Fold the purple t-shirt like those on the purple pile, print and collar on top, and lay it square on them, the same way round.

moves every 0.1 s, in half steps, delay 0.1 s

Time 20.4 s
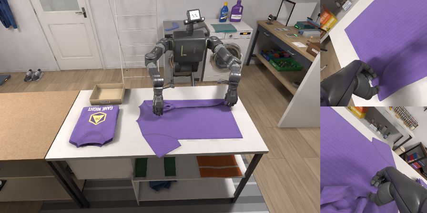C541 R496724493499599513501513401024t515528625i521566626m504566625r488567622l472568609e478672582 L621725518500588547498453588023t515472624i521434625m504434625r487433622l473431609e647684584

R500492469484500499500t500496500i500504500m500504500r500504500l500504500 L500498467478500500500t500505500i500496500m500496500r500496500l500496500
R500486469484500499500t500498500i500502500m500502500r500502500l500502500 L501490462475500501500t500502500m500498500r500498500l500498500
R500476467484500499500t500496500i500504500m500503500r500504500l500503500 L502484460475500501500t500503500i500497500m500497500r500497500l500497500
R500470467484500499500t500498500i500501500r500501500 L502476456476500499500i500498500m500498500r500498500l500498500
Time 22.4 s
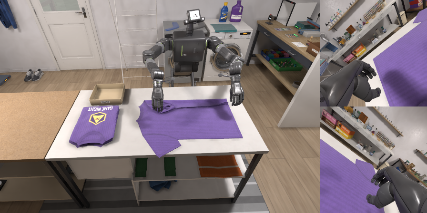C541 R497702479500598479501479402036t515522624i521572626m504572625r487573622l472575609e474666583 L621705494501600491498509600036t515478624i521428625m504428625r487428622l472425609e653683586

hold
R498504489 L500504492
hold
hold
R500502490
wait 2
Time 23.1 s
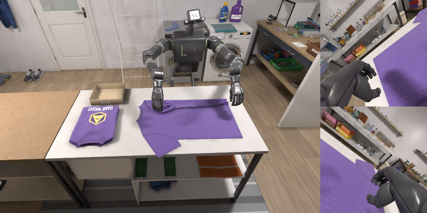C541 R497703480500598479501479402036t515522624i521572626m504572625r487573622l472575609e474666583 L621706494501600491498509600036t515478624i521428625m504428625r487428622l472425609e652683586

R502504500502500500500 L499506506504500501500
R505506515504500501500 L500508520506500501500t500499500l500501500
R507510528506500501500 L500510531508500500500t501500500i500501500m500501500
R508510532508500500500 L500510535508502500500t500499500r500501500e550498528
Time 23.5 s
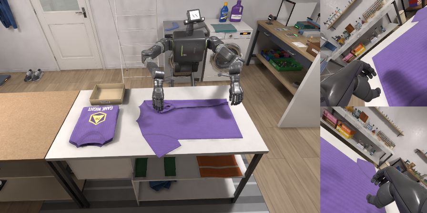C541 R497703483500598480501480402036t515522624i521572626m504572625r487573622l472575609e472665585 L621706497500600494498506600035t515478624i521428625m504428625r487428622l472426609e654683587

R511514537510498500500 L499512538510500500500t500496499
R511516539510498500500 L500512541512500502500t500499500i500501500m500501500l500501500
R510518543510500500500 L500516543514500503500t500497500i500502500
R510518543508500500500 L498516542514500501500t500501500i500501500m500501500r500501500l500501500
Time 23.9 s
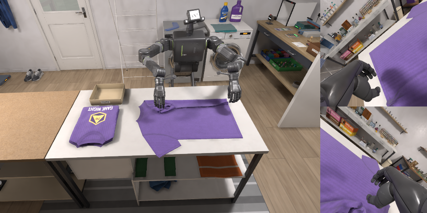C541 R500706492500599486502486401036t515522624i521572626m504572625r487573622l472575609e465664588 L621708507500600500498500600032t515476624i521429625m504429625r487428622l472426609e659684590

R512520543508500500500 L498518542514500501500t500497500i500501500m500501500
R510522543510500500500 L498518542512500500500t500501500i500501500m500501500r500502500l500501500
R510524543510500500500 L501520539514500501500t500497500r500501500
R508524542508498500500 L499522536514500501500t500500501i500501500m500502500r500502500l500502500
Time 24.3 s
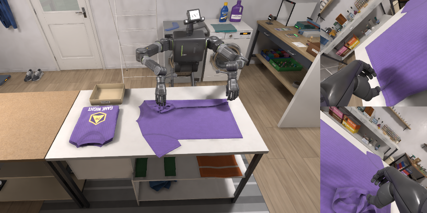C541 R502709502500600492501492400036t515522624i521572626m504572625r487573622l472575609e460664592 L620711517500600509498491600030t515475624i521430625m504430625r487430622l472427609e663686593

R507528540508500501500e457484535 L500522533514500501500t500496500i500502500m500501500r500501500
R507528540508500500500 L498524532514502501500t500500501i500501500m500501500r500501500l500502500
R507528538508500500500 L499526528514500501500t500501500i500501500m500501500r500501500
R504528531508500500500 L500524522512500500500t500501500e528496522
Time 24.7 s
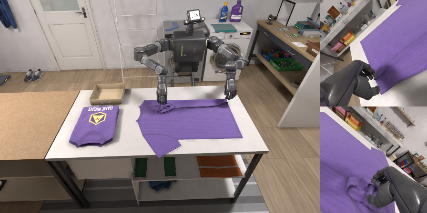C541 R504714512500600496501496400036t515522624i521572626m504572625r487573622l472575609e455664595 L621715525500598519499481598026t515473625i521432625m504431625r487431622l472429609e666688595

R502530523 L499526514510500500500m500501500
R502532513504500501500 L499524508508500501500
R501532504 L500524502
R500530498 L500522498502500500500
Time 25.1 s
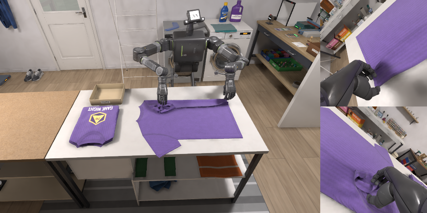C541 R504720517500600499501499400036t515522624i521572626m504572625r487573622l472575609e453665597 L620720529500597525498475597026t515474625i521432625m504432625r487432622l472430609e667689596

R500526498 L501522496502500500500
R501524496 L499520496
R501524496 L499518496502500500500
R501520496 L499514496
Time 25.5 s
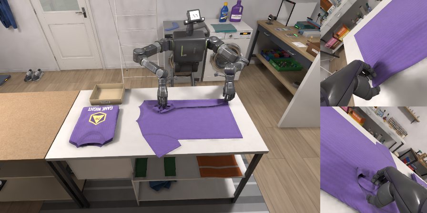C541 R504724518500600499501499400036t515522624i521572626m504572625r487573622l472575609e453668597 L620723530500597526498474597026t515474625i521432625m504432625r487432622l472430609e667691597

R499514496 L501510494
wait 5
R499504494
hold
R501504494
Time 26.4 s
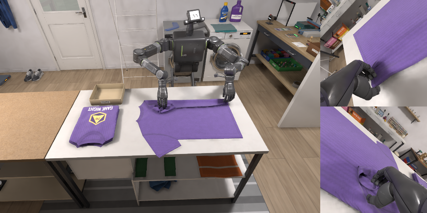C541 R504726518500600499501499400036t515522624i521572626m504572625r487573622l472575609e453669597 L621725530500597526498474597026t515474625i521432625m504432625r487432622l472430609e667691597

hold
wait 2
R499508494t501504500i500498500m500499500r500495500l500495500 L500502492504500501500
R500512492t501508498i500496499m500498499r500494500l500494500 L499500486510500502500
R500512492t501514497i500493499m500496499r500494500 L500500480512500500500
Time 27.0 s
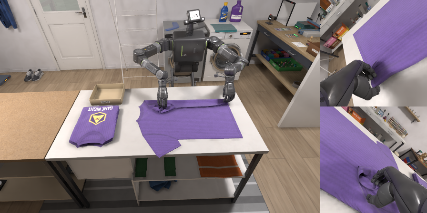C541 R504727517500600499501499400033t515524624i521571625m504572625r487570622l472572609e453669597 L620724529500596527499473596026t515474625i521432625m504432625r487432622l472430609e667691597

R500508490t501516496i500491498m500495499l500497500 L501500476512500500500
Rr500498500 L501502472512500500500
R501504492t501508498i500495499m500496500r500497500l500497500 L502500470510500500500
R501504492i500496500m500496500r500497500l500497500 L500502465
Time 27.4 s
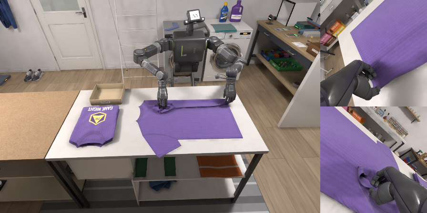C541 R504728516500600499501499400008t516541620i521562623m504566624r487565622l472567609e454669596 L621724525500593537498463593026t515474625i521432625m504432625r487432622l472430609e660689591

R500504492t500503500r500497500l500497500 L500502459502500500500
R500504492t500503499i500496499m500497499r500497500l500497500 L501504451
R500504492t500503499m500497499r500497500l500497500 L500506445
R501504492t500504499i500497499m500497499r500497500l501497500 L501506441
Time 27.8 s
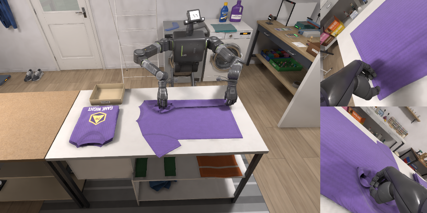C541 R504728516500600499501499400003t517543620i521559623m504563624r487562622l472564609e454669596 L621724519500593538499462593026t515474625i521432625m504432625r487432622l472430609e655687588

R501502492m500498500 L501504439
R500502492i500497499m500498500l500498500 L501502443496500499500
R500502492i500496499r500499500 L502500445492500500500
R500504492t500504499m500498500r500499500 L502496447488500500500
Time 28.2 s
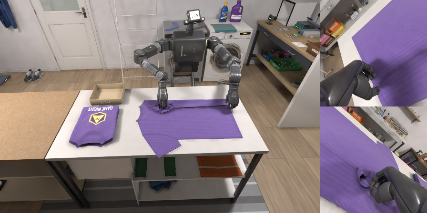C541 R504728515500600499501499400000t516544620i521559623m504560623r487559622l472561609e455669595 L620724509500593536499464593026t515474625i521432625m504432625r487432622l472430609e645683583

R502504490i499495499r500499500l500499500 L503492450486500501500
Rr500499500 L501486451484500501500
R501504492t500505499m500499500r500499500l500498500 L503478454484500501500
Ri500494498m500499500r500499500 L500472455484500499500
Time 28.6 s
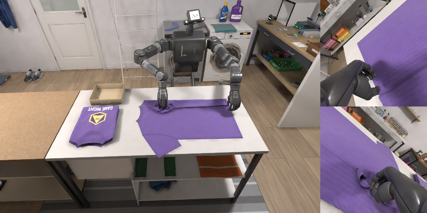C541 R504728514500600499501499400000t516544621i520559624m504559623r488558622l472560609e455669595 L621721501500596527499473596026t515474625i521432625m504432625r487432622l472430609e640681581

R499504494r500499500 L502468458484500499500
Rt501506498i500493498m500498500r500498500l500499500 L501470462486500499500
L502472468487500502500
L501484476492500500500
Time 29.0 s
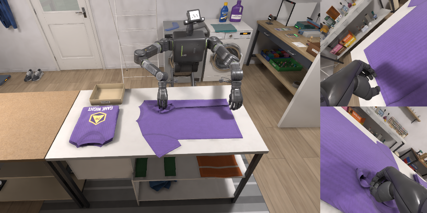C541 R504728514500600499501499400000t516545621i521559624m504557624r488556622l472558609e455670595 L621715495500599516499484599026t515474625i521432625m504432625r487432622l472430609e639678581

Rt501507497i500492498m500499500r500499500l501499500
Rm500499500
Rl500499500
Rm500498500r500499500l500499500
hold
Rt501508497i499492497l500499500
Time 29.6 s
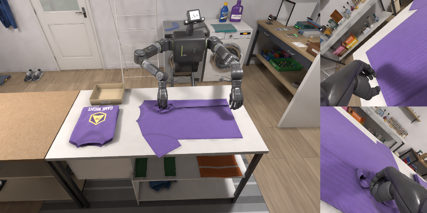C541 R504728514500600499501499400000t516545621i522558625m504556624r488554622l472557609e455670595 L621713494500599514499487599026t515474625i521432625m504432625r487432622l472430609e640677581

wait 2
R501496494r500499500
R501488494
R502480490
R500480488
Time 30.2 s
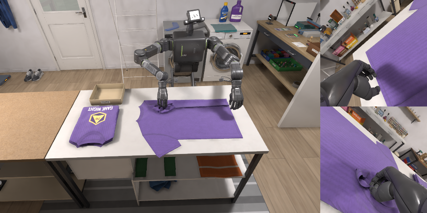C541 R504726514500600499501499400000t516545621i521558625m504556624r488553622l472556609e455669595 L621713494500599514499486599026t515474625i521432625m504432625r487432622l472430609e640677581

R501478486
R501478484
R502478480
R502482478
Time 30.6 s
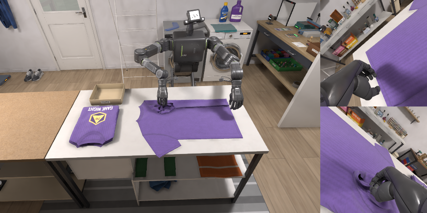C541 R504721512500600499501499400000t516545621i521558625m504556624r488553622l472556609e456667594 L621713494500599514499486599026t515474625i521432625m504432625r487432622l472430609e640677581

R501486472504500501500
R501486464506500499500
R502488456508500500500
R501490451510500500500
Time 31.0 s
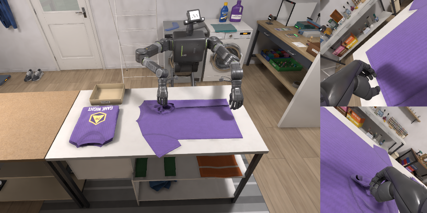C541 R504717508500600502501502400000t516545621i521558625m504556624r488553622l472556609e460666592 L621713494500599514499486599026t515474625i521432625m504432625r487432622l472430609e640677581

R501494451510500502500
R501498453508500501500
R501504453508500501500
R501510453508500501500
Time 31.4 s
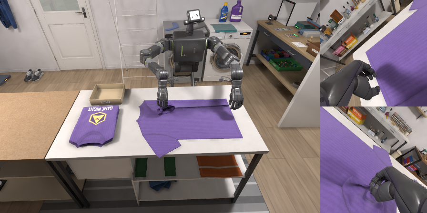C541 R504715500500600508501508400000t516545621i521558625m504556624r488553622l472556609e469666586 L621713493500599514499486599026t515474625i521432625m504432625r487432622l472430609e640677581

R500516455506500501500
R500518455506500501500
R500520457
R494520458504502501500 L500502490
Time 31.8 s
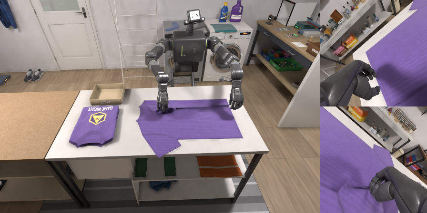C541 R505718493500599513502513401000t516545621i521558625m504556624r488553622l472556609e481668581 L621713494500599514499486599026t515474625i521432625m504432625r487432622l472430609e640677581

R488520457502504500500
R487518461502504500500
R488512467
hold
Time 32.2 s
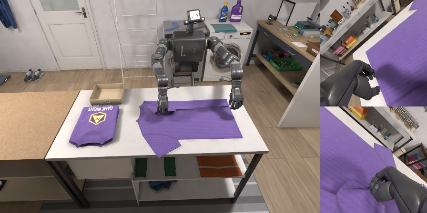C541 R504722489500599515501515401000t516545621i521558625m504556624r488553622l472556609e492671578 L621713494500599514499486599026t515474625i521432625m504432625r487432622l472430609e640678581

hold
R486500475500504500500
hold
R492502476
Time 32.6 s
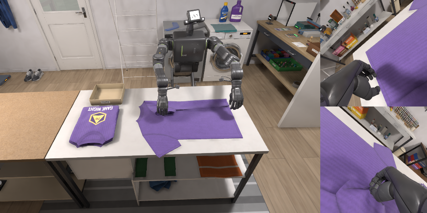C541 R504722488500599515500515401000t516545621i521558625m504556624r488553622l472556609e494671577 L621713494500599514499486599026t515474625i521432625m504432625r487432622l472430609e640678581

hold
hold
hold
hold
R492502476
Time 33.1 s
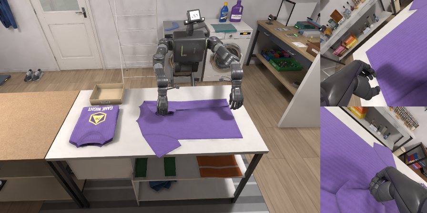C541 R504722488500599515500515401000t516545621i521558625m504556624r488553622l472556609e494671577 L621713494500599514499486599026t515474625i521432625m504432625r487432622l472430609e640678581

R494504477
R494508477
R492512478498500500500
R492516478
R492518480498502500500
